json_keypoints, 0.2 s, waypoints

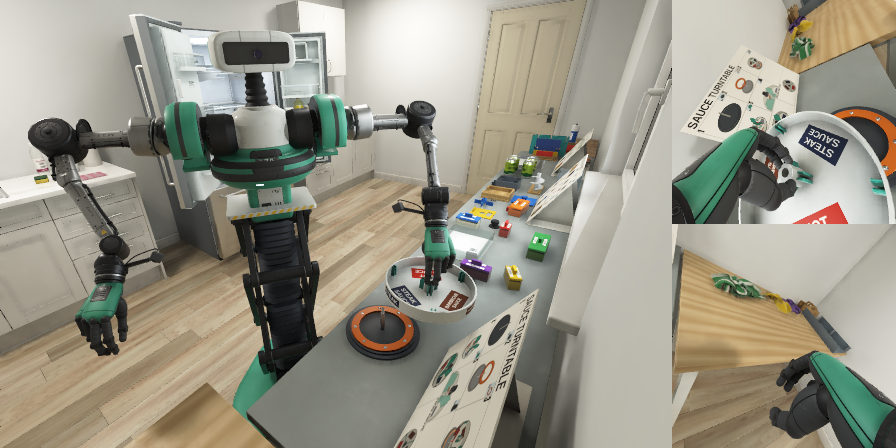R 350 -404 136, 18 -3 -98, 97 -17 18, 29, tips 15 25 124, 23 69 125, 7 69 126, -10 40 66, -22 39 60. L 389 375 164, -2 2 -100, -92 38 3, 18, tips 14 -30 124, 24 -63 125, 5 -65 125, -11 -42 56, -22 -42 51. Base. Camera 1007 -52 674, -87 24 -43, 28 96 -4
{"right": {"points": [328.4, -401.4, 254.4, 325.7, -400.2, 131.9, 373.6, -408.8, 140.7], "thumb": [15.1, 24.7, 124.2], "index": [23.3, 68.9, 125.5], "middle": [6.5, 69.3, 125.5], "ring": [-9.7, 40.0, 65.7], "little": [-21.7, 39.0, 59.6]}, "left": {"points": [392.2, 372.9, 283.8, 371.7, 382.7, 164.4, 407.2, 368.1, 163.3], "thumb": [14.4, -30.4, 124.0], "index": [24.0, -62.9, 124.6], "middle": [5.4, -64.5, 125.2], "ring": [-10.5, -42.4, 55.9], "little": [-21.9, -42.2, 50.8]}, "base": [0.0, 0.0, 0.000]}

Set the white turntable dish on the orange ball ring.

{"right": {"points": [328.6, -401.5, 254.5, 326.0, -400.2, 132.1, 373.6, -408.8, 140.9], "thumb": [15.2, 24.6, 124.2], "index": [23.3, 69.0, 125.4], "middle": [6.5, 68.9, 125.5], "ring": [-9.8, 39.9, 65.7], "little": [-21.3, 38.9, 59.0]}, "left": {"points": [403.1, 359.0, 280.5, 392.3, 366.5, 160.7, 413.2, 355.7, 160.4], "thumb": [16.4, -54.2, 115.1], "index": [22.3, -52.5, 121.0], "middle": [5.2, -51.6, 119.5], "ring": [-10.8, -42.7, 55.6], "little": [-21.5, -42.1, 50.7]}, "base": [0.1, 0.0, 0.000]}
